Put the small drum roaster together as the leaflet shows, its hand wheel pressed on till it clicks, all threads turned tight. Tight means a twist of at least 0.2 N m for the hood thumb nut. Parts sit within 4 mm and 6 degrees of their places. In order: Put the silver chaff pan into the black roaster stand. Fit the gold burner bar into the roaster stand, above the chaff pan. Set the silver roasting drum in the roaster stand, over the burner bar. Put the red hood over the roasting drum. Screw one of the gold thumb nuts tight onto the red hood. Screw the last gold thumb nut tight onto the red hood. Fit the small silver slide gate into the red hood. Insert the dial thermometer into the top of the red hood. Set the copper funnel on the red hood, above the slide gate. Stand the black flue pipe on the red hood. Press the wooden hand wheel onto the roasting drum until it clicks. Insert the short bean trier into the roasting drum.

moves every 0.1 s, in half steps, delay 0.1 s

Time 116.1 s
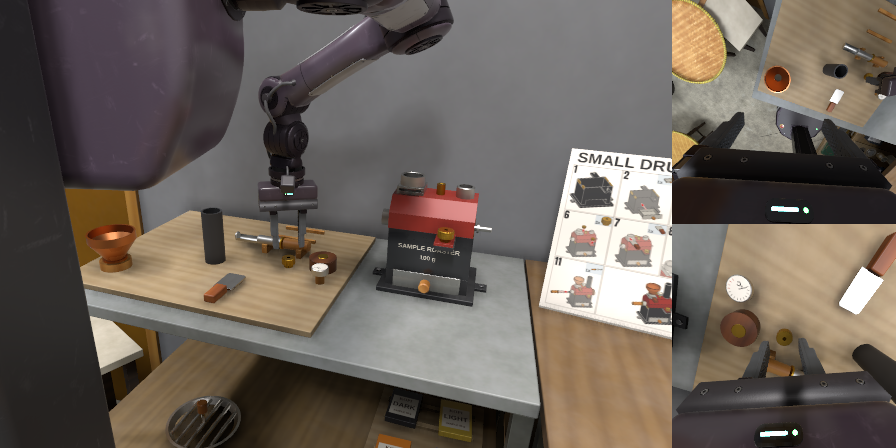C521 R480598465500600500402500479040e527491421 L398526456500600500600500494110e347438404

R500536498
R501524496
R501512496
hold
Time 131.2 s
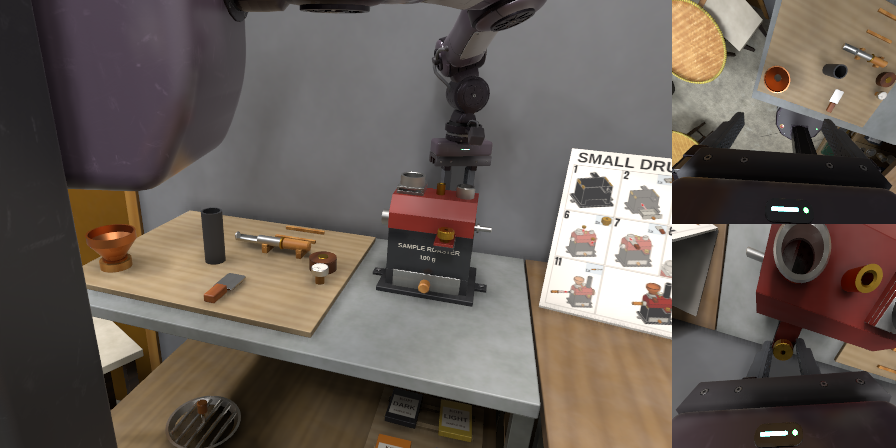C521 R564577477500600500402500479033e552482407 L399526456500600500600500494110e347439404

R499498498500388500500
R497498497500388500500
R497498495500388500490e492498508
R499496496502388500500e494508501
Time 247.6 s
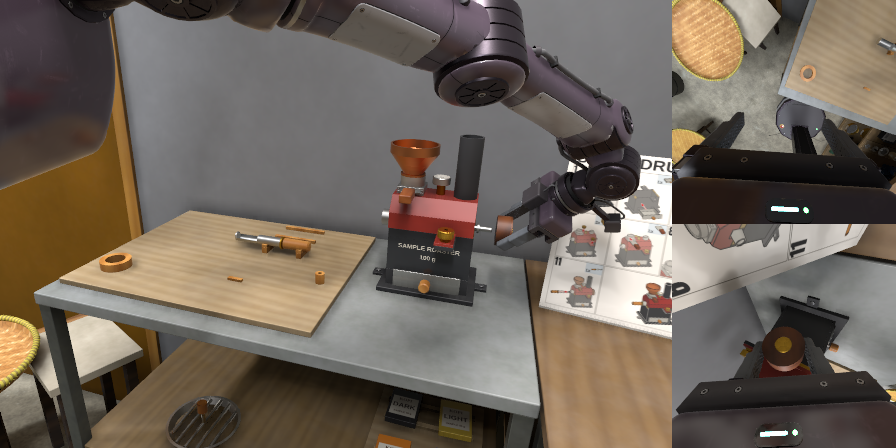C521 R580581448453568557473550418055e538502378 L370526452500600500600500494110e318439399

R488496499
R488496499
R488496499
R486498499
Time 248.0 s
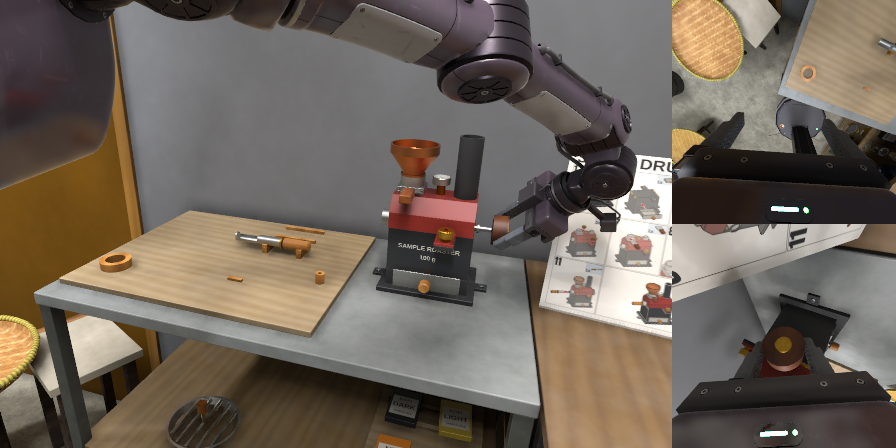C521 R578581449454568557473550418055e539501377 L370526452500600500600500494110e318439399

R486498499
R488496499
hold
hold
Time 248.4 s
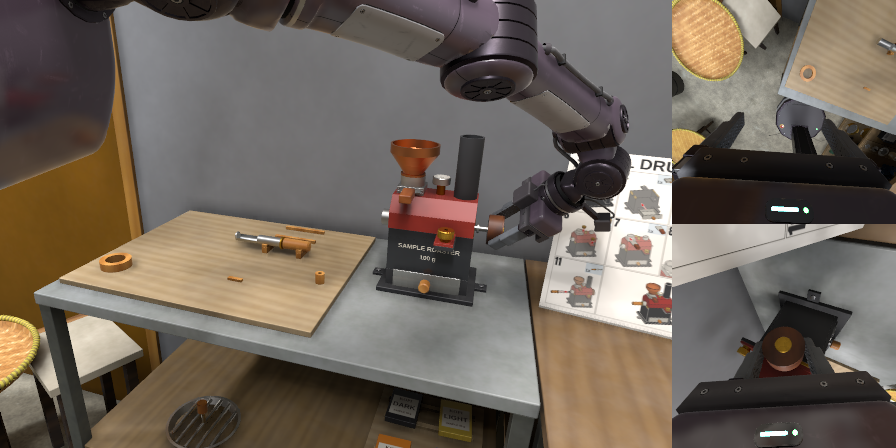C521 R576581449454568557473550418055e540500376 L370526452500600500600500494110e318439399

R490498498
R484498500
R481496502e505498489
R479496501e505498489
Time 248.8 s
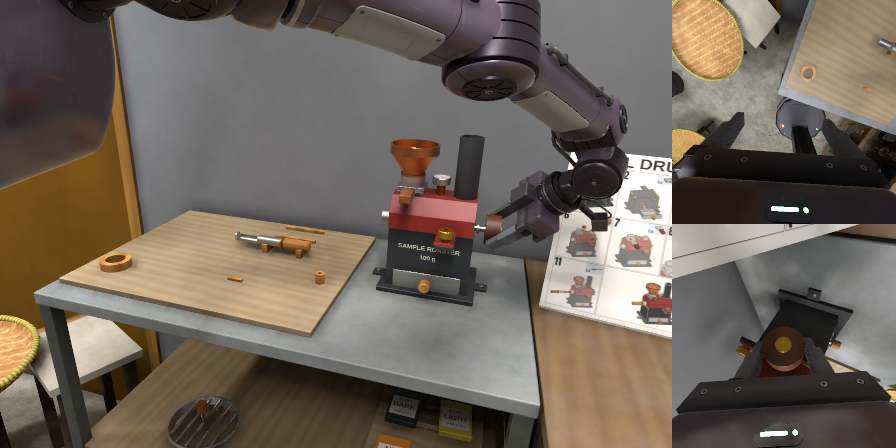C521 R575581450454568557473550418055e540500375 L370526452500600500600500494110e318439399

R479496501e504500491
R481498502e502502492
R477498503
R472496504
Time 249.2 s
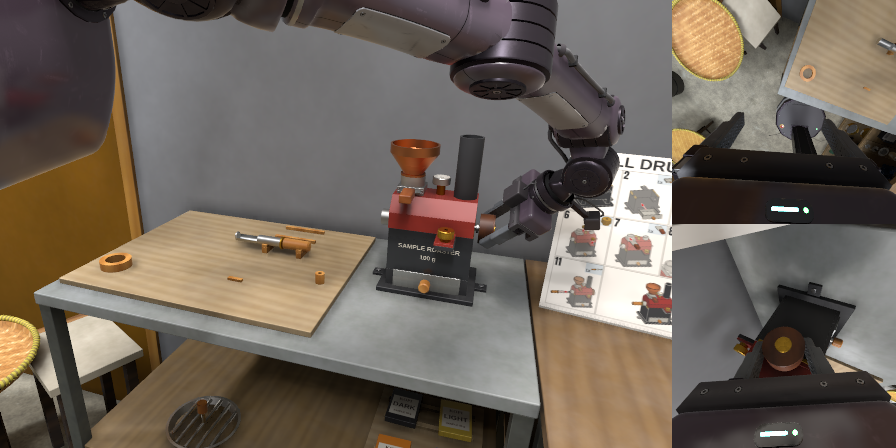C521 R572581450454568557473550418055e542500371 L370526452500600500600500494110e318439399

hold
hold
hold
R484498500
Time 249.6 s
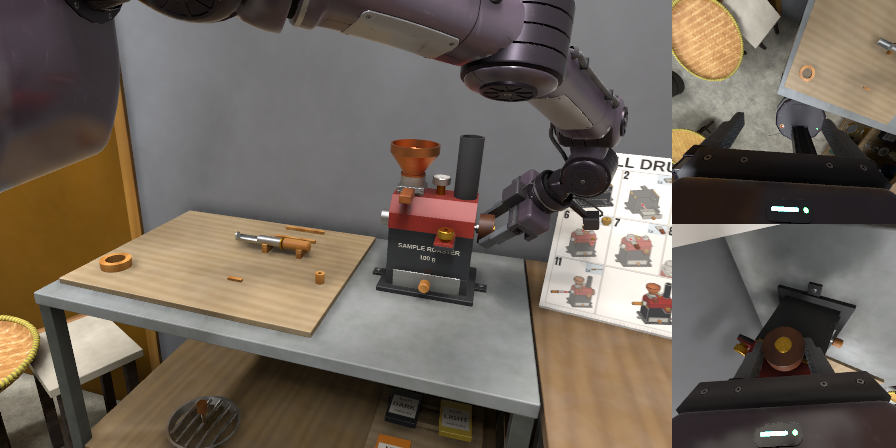C521 R572581450455569557473550418055e543499368 L371526452500600500600500494110e318439399

R490498498
R499498496
R505498495
R505496495
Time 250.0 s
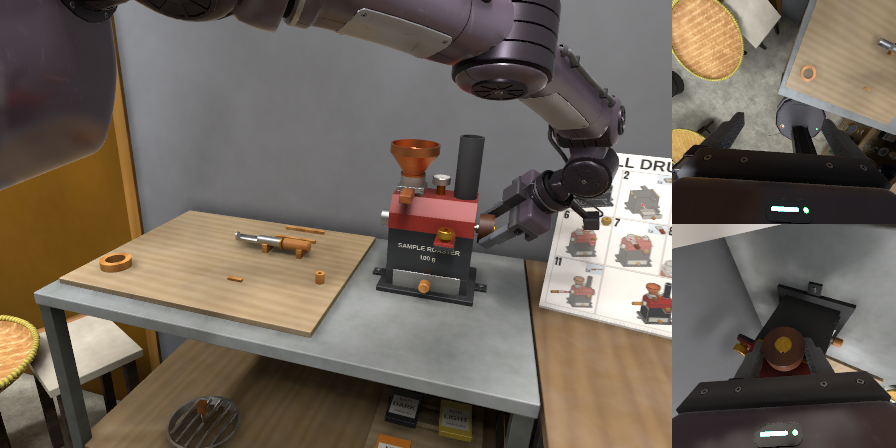C521 R572581450454568557473550418055e542500371 L370526452500600500600500494110e318439399

hold
hold
hold
R493496496
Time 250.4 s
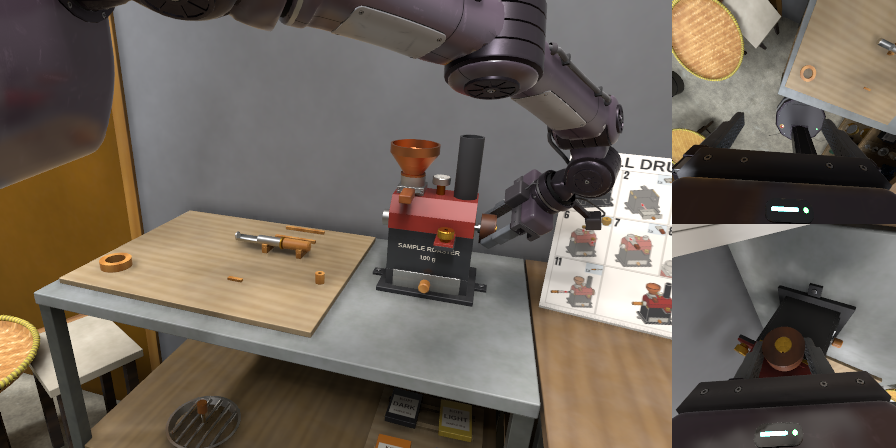C521 R573581450453568556473550418055e541500373 L370526452500600500600500494110e318439399

R490496498502500500513
R490496498
hold
hold
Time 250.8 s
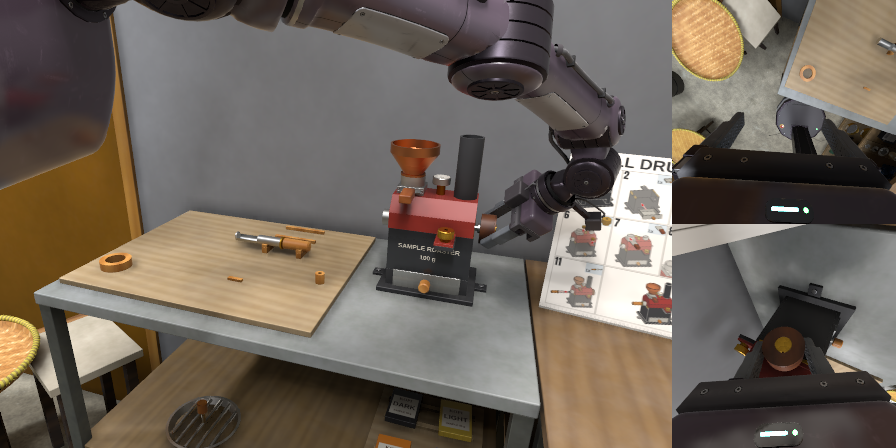C521 R573581450454568557473550418060e542500372 L370526452500600500600500494110e318439399

R495494495
R510470484498500501500
R523440472
R516410475498500501500
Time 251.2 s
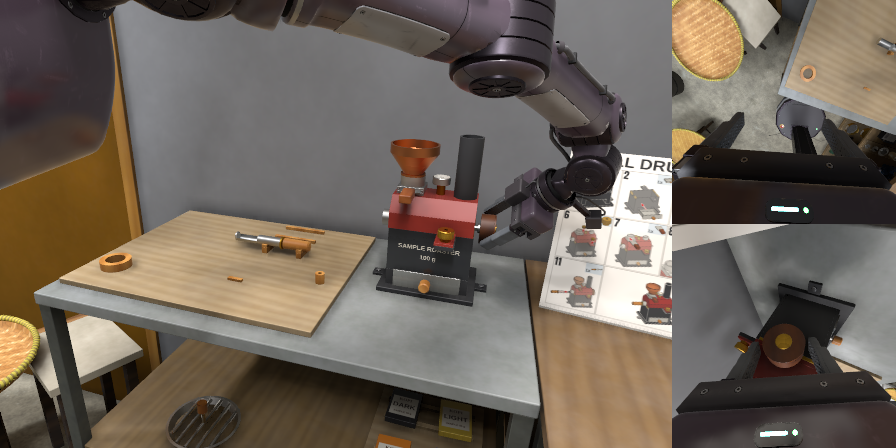C521 R573578449453568556473550417068e542498372 L370526452500600500600500494110e318439399

R499392485495500503469
R489382493491500504500
R479382501488500506500
R463386508486500505500e498444508
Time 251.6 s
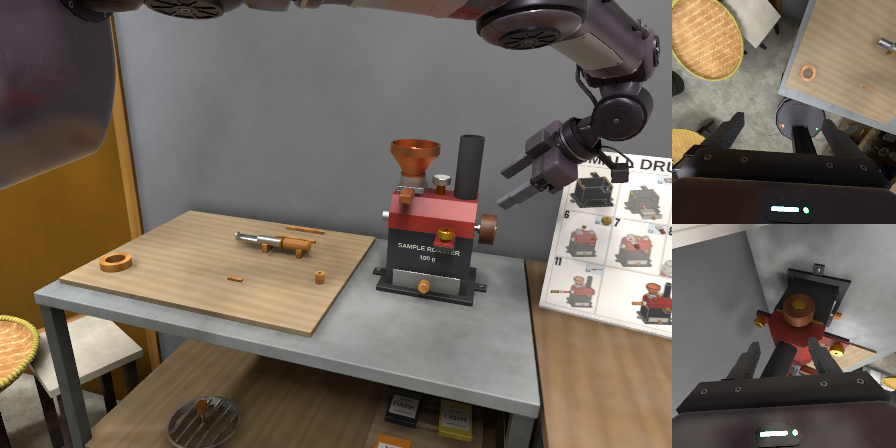C521 R576556446452569554472546416068e545486368 L370526451500600500600500494110e318439399

R448394511483500502500e500446492
R427412512477500501500e501454488
R408432518474500498500e497462493
R396460523470500495500e494468507
